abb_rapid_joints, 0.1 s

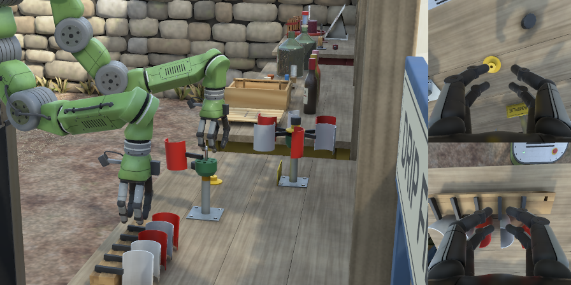R joints 16 -9 39 73 128 134 23, 451 -315 109, -5 -4 -100, -1 100 -3, 22, tips 18 -19 147, 18 19 147, -18 19 147, -18 -18 146. L joints 13 8 19 78 131 133 11, 510 293 111, 0 0 -100, 30 95 0, 37, tips 19 27 147, 18 -26 147, -18 -26 147, -18 26 146. Torso joints 831. Base. Camera 929 -1780 718, -19 94 -27, 98 20 1
T_ROB_R: MoveAbsJ [16.0,-8.6,38.8,73.4,127.7,133.9,23.2], vmax, fine, tool0;
T_ROB_R: g_MoveTo 22.1;
T_ROB_R: Set_thumb [18.4,-19.3,147.0];
T_ROB_R: Set_index [18.4,18.8,146.9];
T_ROB_R: Set_middle [-18.4,18.7,146.8];
T_ROB_R: Set_ring [-18.4,-18.3,146.2];
T_ROB_L: MoveAbsJ [12.5,8.4,19.0,77.6,131.2,132.6,11.0], vmax, fine, tool0;
T_ROB_L: g_MoveTo 36.7;
T_ROB_L: Set_thumb [18.7,26.6,146.8];
T_ROB_L: Set_index [18.4,-26.1,146.6];
T_ROB_L: Set_middle [-18.4,-26.3,146.6];
T_ROB_L: Set_ring [-18.4,25.9,146.3];
Set_torso [831.4];
Set_base [0.0,0.0,0.0];

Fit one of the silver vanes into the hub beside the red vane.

T_ROB_R: MoveAbsJ [15.9,-8.7,39.1,73.5,127.4,134.3,22.9], vmax, fine, tool0;
T_ROB_R: g_MoveTo 21.9;
T_ROB_R: Set_index [18.4,18.7,146.9];
T_ROB_R: Set_middle [-18.4,18.8,146.9];
T_ROB_R: Set_ring [-18.4,-18.4,146.1];
T_ROB_L: MoveAbsJ [12.5,8.3,19.7,78.0,130.1,134.2,9.9], vmax, fine, tool0;
T_ROB_L: g_MoveTo 37.0;
T_ROB_L: Set_thumb [18.7,26.9,146.9];
T_ROB_L: Set_index [18.4,-26.0,146.5];
T_ROB_L: Set_middle [-18.4,-26.9,146.4];
T_ROB_L: Set_ring [-18.4,26.2,146.3];
Set_torso [825.7];
Set_base [-0.1,-0.2,0.0];
